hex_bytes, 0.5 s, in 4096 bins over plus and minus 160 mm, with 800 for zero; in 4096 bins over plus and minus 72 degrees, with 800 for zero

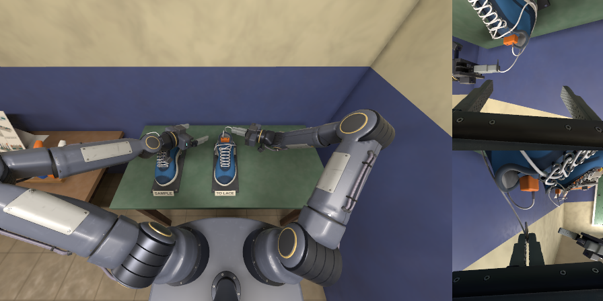R 41 550 524, -91 10 40, -40 1 -92, 4. L -135 496 460, 55 45 71, -79 0 61, 110. Base. Head 0 54. Camera 802, 0 81 59, 100 0 0

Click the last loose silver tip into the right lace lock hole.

97D834926817782818FFF80080080080080080000A800800800800800
